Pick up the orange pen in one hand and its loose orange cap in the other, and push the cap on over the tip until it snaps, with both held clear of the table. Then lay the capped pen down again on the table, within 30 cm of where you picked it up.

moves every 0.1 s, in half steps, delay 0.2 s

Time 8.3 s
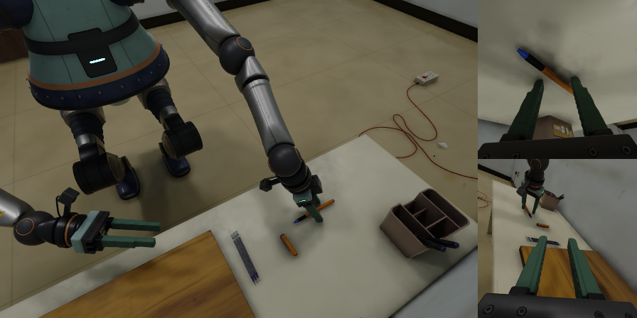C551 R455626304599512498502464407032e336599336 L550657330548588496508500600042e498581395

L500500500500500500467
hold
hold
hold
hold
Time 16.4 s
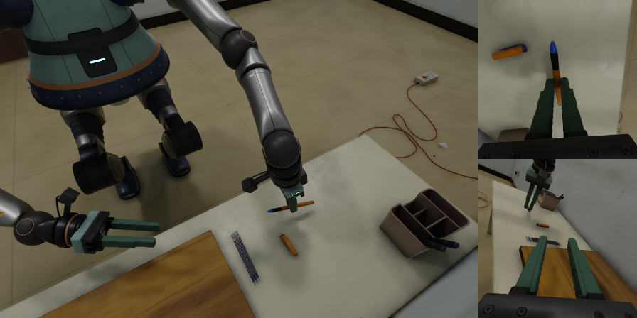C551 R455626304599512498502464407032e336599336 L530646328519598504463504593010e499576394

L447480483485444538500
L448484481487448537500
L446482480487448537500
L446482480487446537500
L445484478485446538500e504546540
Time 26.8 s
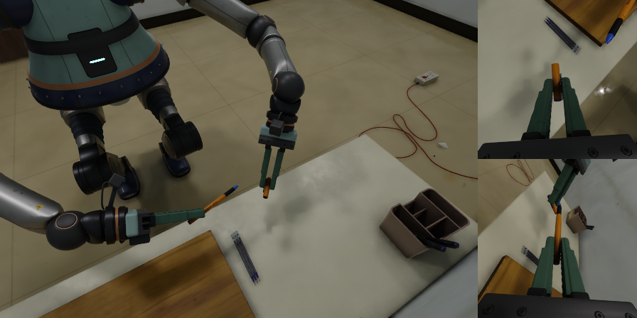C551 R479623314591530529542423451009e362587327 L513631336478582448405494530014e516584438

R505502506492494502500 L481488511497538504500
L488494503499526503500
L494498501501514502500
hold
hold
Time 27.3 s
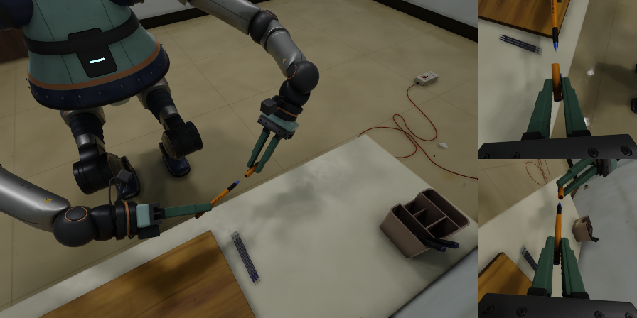C551 R481623317586537534548419467009e367584326 L506626344455580460426492567014e517582438

hold
L489500487500496500500
L480498477500490500500
L480498477500490500500
L486498485500494500500
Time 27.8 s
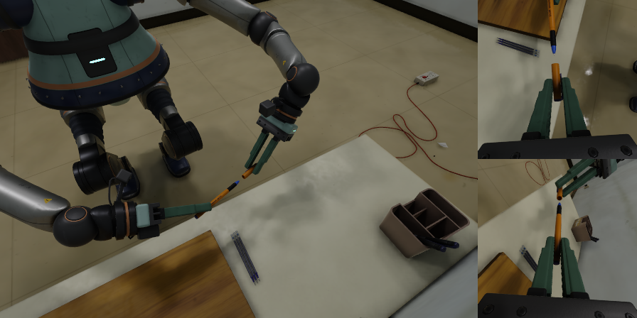C551 R481623317586537534548419466009e367584326 L504626342455580460426491567014e517583436

L488498490
L491498491
L490500494
L489500496
L492498497
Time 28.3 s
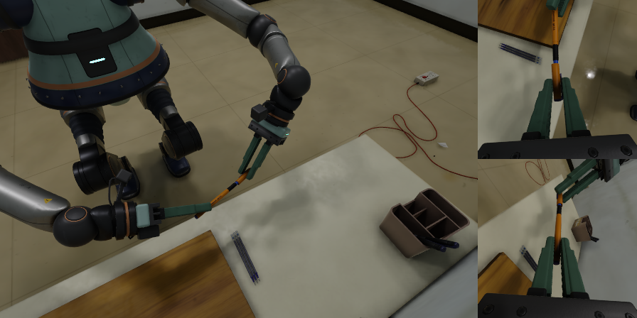C551 R481623317586537534548419466009e367584326 L501626338456580458423491564014e516583434

L496500495
L501500493
L505500491
L507498492
L506498495
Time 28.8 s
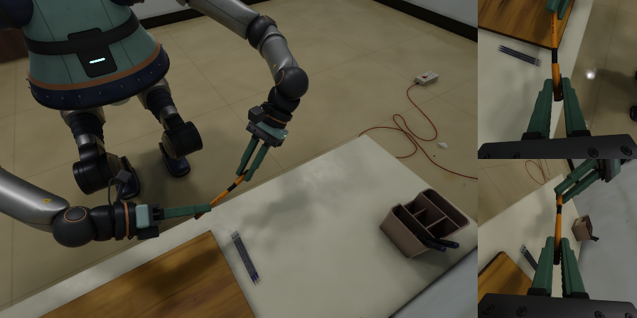C551 R481623317586537534548419466009e367584326 L500626337456580459423491564014e516584433

L505502496
L500506496
L498502496498502501500
L494498496498504501500
L491496495499506498500
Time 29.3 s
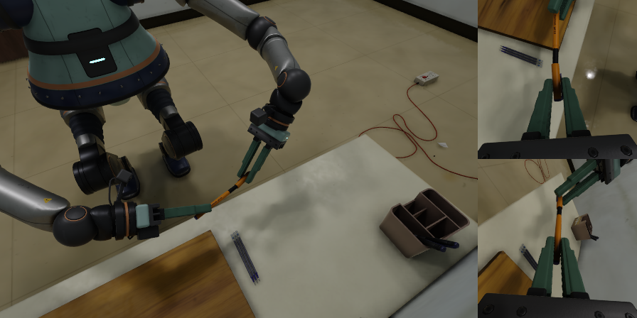C551 R481623317587537533548419466009e366584326 L500626336456580459424491564014e515584431

L491498495499506498500
L494500496
hold
hold
hold
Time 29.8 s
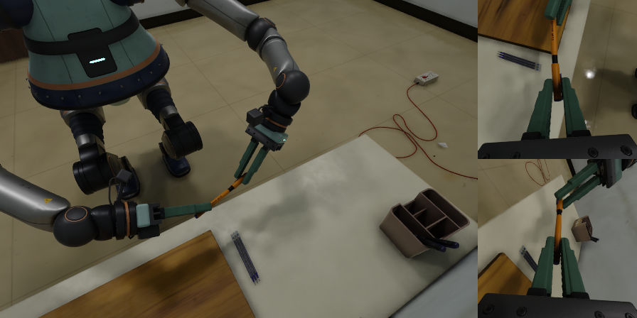C551 R481623317586537534548419466009e367584326 L498625335454579460427492567014e515584430

L494500492498504501500
L488498484496508502500
L484498481
L482498482498502501500
L482498482
L482496482497500504500
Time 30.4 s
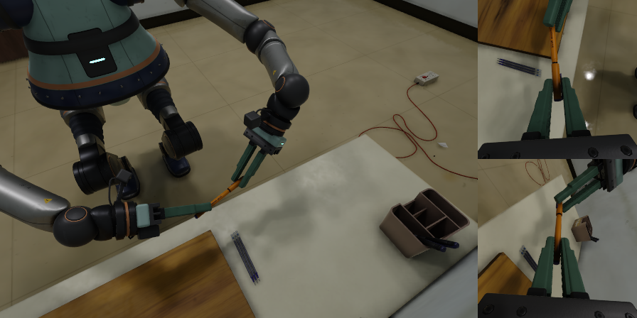C551 R481623317586537534548419466009e367584326 L496625332452578460429492570014e514584427

L483496484
L483496484
L481494485
L482494486
L483494488495502504500
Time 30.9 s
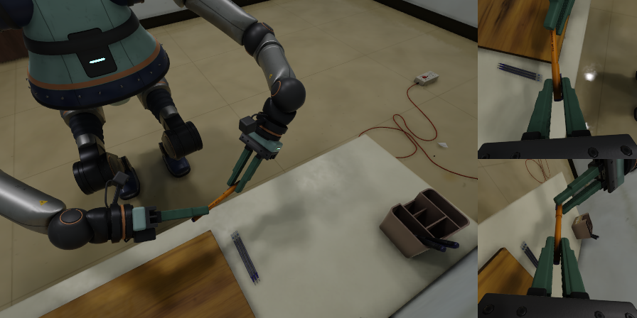C551 R480623315587538533548419466009e366584325 L494625329452578460429492570014e513585424

hold
hold
L490496498
L498496505496500502500
L504498509498500501500
L508498512
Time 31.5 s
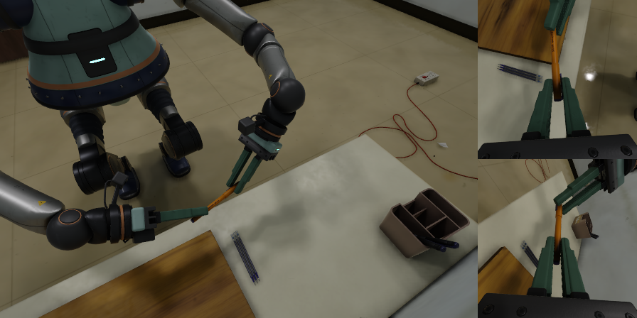C551 R480623315587538533548419466009e366584325 L494625329452578460429492570014e513585424

L509500514500500500500
L510500511
hold
hold
hold
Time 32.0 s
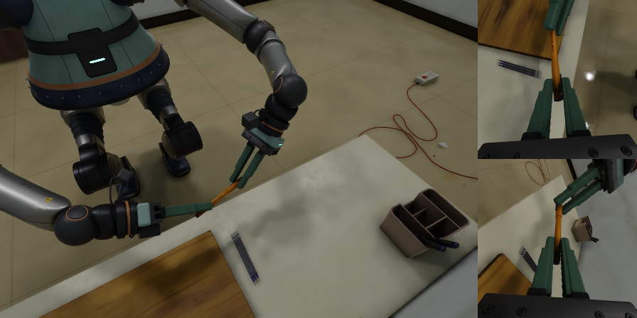C551 R482623318586537534548419467009e367584326 L496625332452578460429492570014e514584427

R500500500
hold
L504500503
hold
R500500500
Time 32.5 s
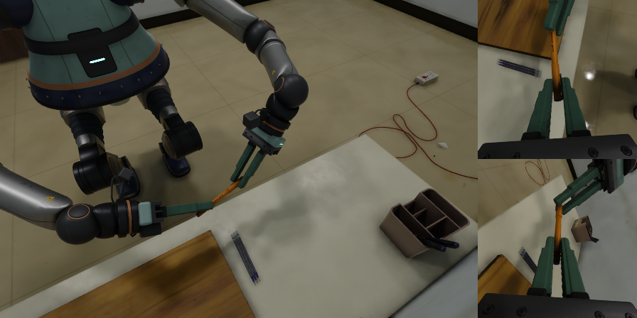C551 R482623318586537534548419466009e367584326 L496625332452578460429492570014e514584427

hold
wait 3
R499500498500500500527
hold
hold
hold
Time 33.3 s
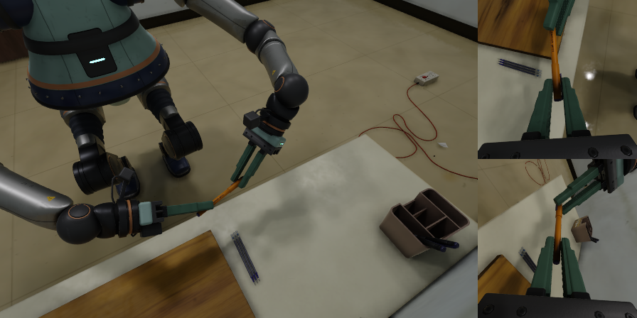C551 R482623318586537534548419466015e367584326 L497625333453578460429492570014e514584427

hold
hold
R492498497
R476492487
R456486477
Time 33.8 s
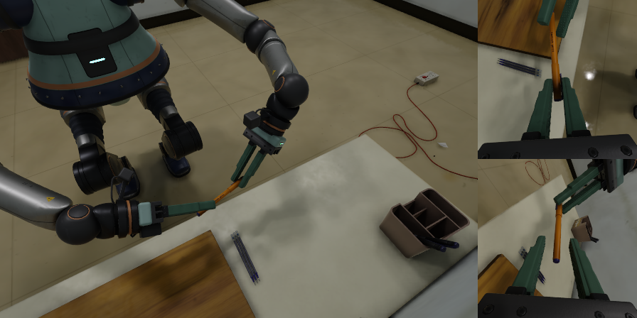C551 R482623318586537534548419466036e367584326 L497625333453578460429492570014e514584427

R439480470
R435480467 L511502504502498499500
R440484467 L534506510501494497500
R453488476 L559516516502484495500
R464490482 L580530519505474491500
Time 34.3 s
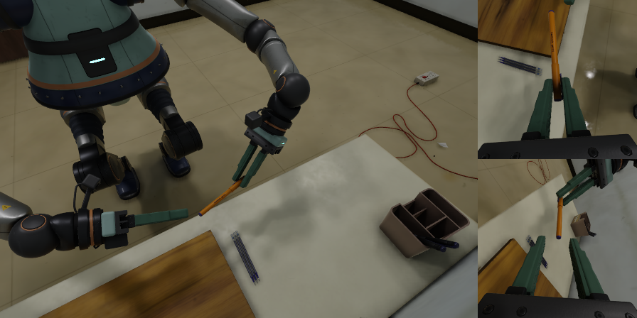C551 R468619311587537534548419466036e356582323 L498625333453579460428492569014e514584427

R480492490 L590550516506468488500
R491496495 L594572515506464488500
L582584514504466489500
L557582508502474490500
L533572504503484492500
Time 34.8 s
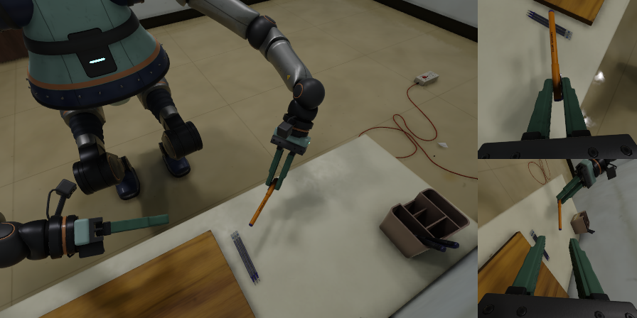C551 R461617307586537534548419466036e349581322 L521639338472584453412496547014e516584433

L516556501501492497500
L504534500
L501516502
hold
hold
